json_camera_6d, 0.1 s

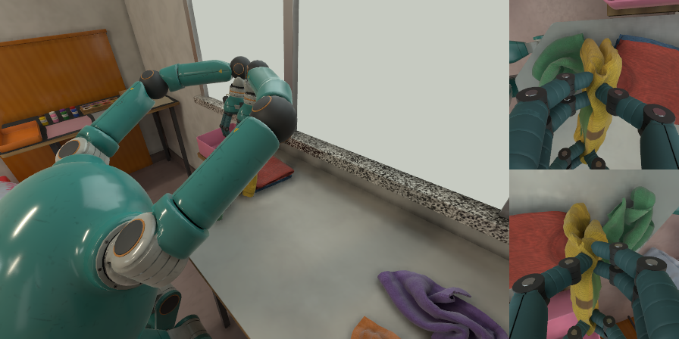R -28 -71 841, -16 88 44, -82 13 -56, 0, tips 0 -10 143, 12 5 146, -12 5 146. L -78 -117 922, -14 89 43, 82 -14 56, 0, tips 0 9 142, 12 -8 145, -12 -8 145. Base. Camera 598, -8 -83 -56
{"right": {"position": [-0.028, -0.071, 0.841], "rotation": [0.549, 0.448, -0.706, -0.821, 0.129, -0.556], "gripper": 0.000, "thumb": [0.000, -0.010, 0.143], "index": [0.012, 0.005, 0.146], "middle": [-0.012, 0.005, 0.146]}, "left": {"position": [-0.078, -0.117, 0.922], "rotation": [-0.554, -0.432, 0.711, 0.820, -0.138, 0.555], "gripper": 0.000, "thumb": [0.000, 0.009, 0.142], "index": [0.012, -0.008, 0.145], "middle": [-0.012, -0.008, 0.145]}, "base": [0.000, 0.000, 0.000]}

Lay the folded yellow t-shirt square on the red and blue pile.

{"right": {"position": [-0.018, -0.073, 0.847], "rotation": [0.548, 0.448, -0.706, -0.824, 0.149, -0.546], "gripper": 0.000, "thumb": [0.000, 0.008, 0.134], "index": [0.012, -0.011, 0.137], "middle": [-0.012, -0.012, 0.137]}, "left": {"position": [-0.068, -0.120, 0.928], "rotation": [-0.554, -0.430, 0.713, 0.824, -0.163, 0.542], "gripper": 0.000, "thumb": [0.000, -0.008, 0.133], "index": [0.012, 0.007, 0.138], "middle": [-0.012, 0.008, 0.138]}, "base": [0.000, 0.000, 0.000]}
